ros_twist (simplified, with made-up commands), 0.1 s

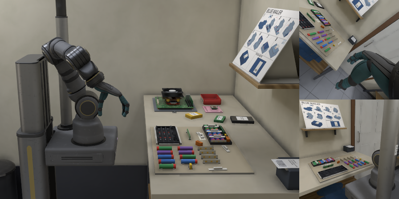R 184 -321 274, 0 0 -100, 100 0 0, 67, tips 13 -2 105, 20 76 106, 5 80 105. Base. Camera 264 -1561 668, 3 96 -27, 100 -3 1

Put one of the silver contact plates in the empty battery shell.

twist: {linear: {x: 0.000, y: 0.000, z: 0.000}, angular: {x: 0.00, y: 0.00, z: 0.00}}
gripper: {position: 0.048}
thumb: {thumb_x: 0.000, thumb_y: 0.034, thumb_z: 0.003}
index: {index_x: 0.000, index_y: -0.037, index_z: 0.001}
middle: {middle_x: 0.000, middle_y: -0.041, middle_z: 0.000}
cmd_vel: {linear: {x: 0.000, y: 0.000}, angular: {z: 0.00}}
